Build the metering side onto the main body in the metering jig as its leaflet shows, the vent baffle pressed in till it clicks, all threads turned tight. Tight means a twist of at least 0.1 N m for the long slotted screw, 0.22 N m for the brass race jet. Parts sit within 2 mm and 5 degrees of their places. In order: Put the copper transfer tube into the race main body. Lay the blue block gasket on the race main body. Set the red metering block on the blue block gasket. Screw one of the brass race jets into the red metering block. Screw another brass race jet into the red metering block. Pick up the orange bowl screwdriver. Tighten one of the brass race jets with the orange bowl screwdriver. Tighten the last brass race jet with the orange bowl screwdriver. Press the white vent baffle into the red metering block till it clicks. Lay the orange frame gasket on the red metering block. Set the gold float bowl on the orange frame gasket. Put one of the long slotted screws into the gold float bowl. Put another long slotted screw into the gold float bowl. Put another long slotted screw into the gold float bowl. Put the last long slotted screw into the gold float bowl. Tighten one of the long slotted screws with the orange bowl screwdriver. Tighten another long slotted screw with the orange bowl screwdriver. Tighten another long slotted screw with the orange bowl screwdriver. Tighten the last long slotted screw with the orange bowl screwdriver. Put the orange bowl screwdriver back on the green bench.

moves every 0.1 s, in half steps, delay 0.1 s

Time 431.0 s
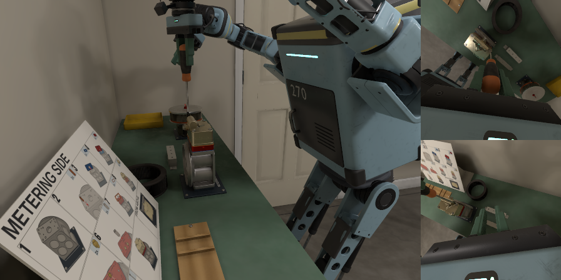C520 R469518501454576455430500572020e536497588 L481517452500600500435500576029e535464397

L500500500
hold
hold
L500500498500498500500
L502502496500496500500
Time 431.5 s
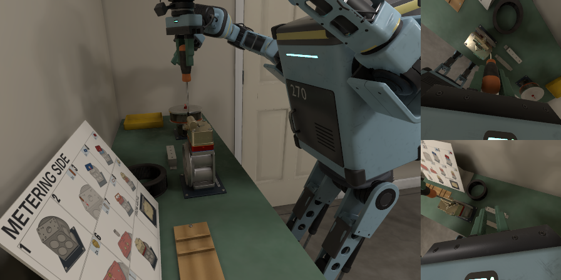C520 R469518501454576455430500572020e536497588 L481517452501600500434500575029e535465397

L502502498500496500500
L500504500
L500506500
L500506500
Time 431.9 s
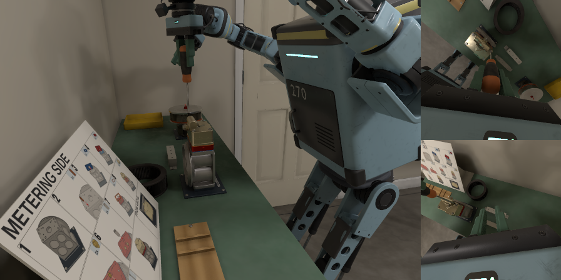C520 R469518501454576455430500572020e536497588 L481518452501600500433500574029e535465396

L500506500
L500508500
L500508500
L500500500
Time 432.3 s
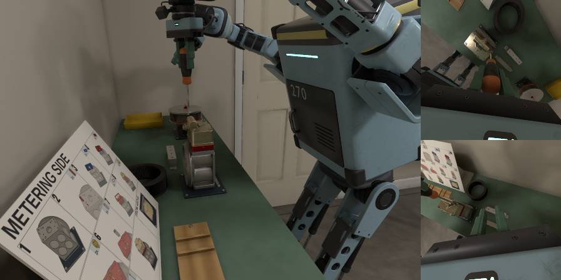C520 R469518501454576455430500572020e536497588 L481519452501600500433500574029e535465396

hold
hold
hold
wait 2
L500502500
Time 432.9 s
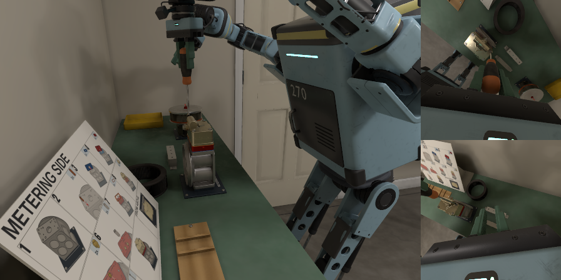C520 R469518501454576455430500572020e536497588 L481519452501600500433500574029e535465396

L500504500
L502504496
L505504492
L507504490
L509504491
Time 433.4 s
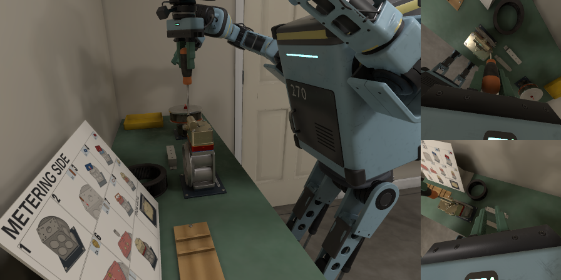C520 R469519501454576455430500572020e536497588 L482519451499600502433498574029e535464394

L509504491496498498500
L504504496496500498500
L498506500494506496500
L494506506494512496500
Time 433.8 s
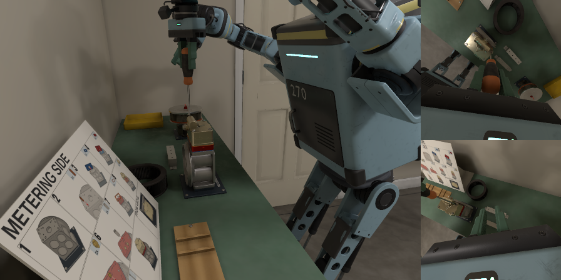C520 R469518501454576455430500572020e536497588 L482519451500600501434499575029e535464394

L496508504496522498500
L498508502500530500500
L498508500500522500500
hold
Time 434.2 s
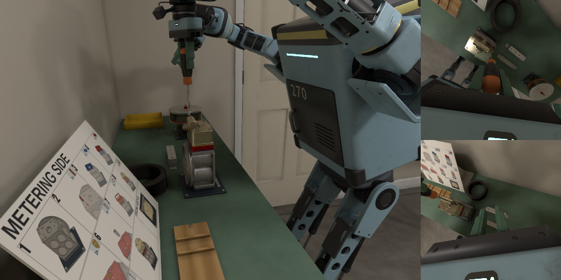C520 R469518501454576455430500572020e536497588 L482519451501600500447500585029e534466395

L498508500500502500500
hold
L498506500
L498500500
L498492502500494500500
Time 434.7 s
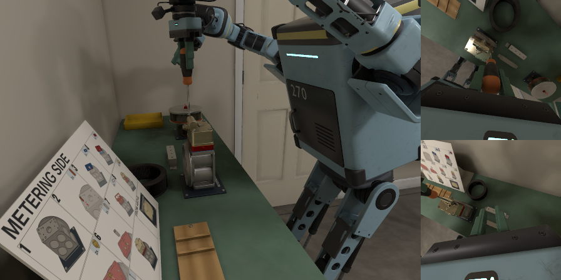C520 R469519501454577455430500572020e536497588 L482519451501600500448501585029e534466395

L496492504500466502500
L496494506500440500500
L498500506500454500500
L498502502
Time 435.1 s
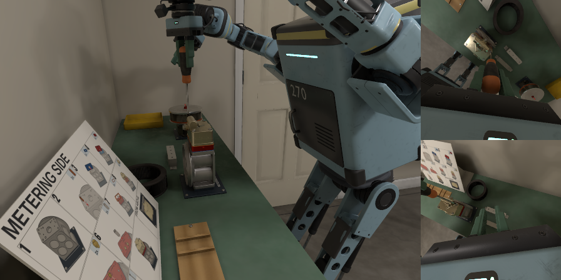C520 R469518501454576455430500572020e536497588 L481518452501600500426501567029e535465397

L498502500500498500500
hold
hold
hold
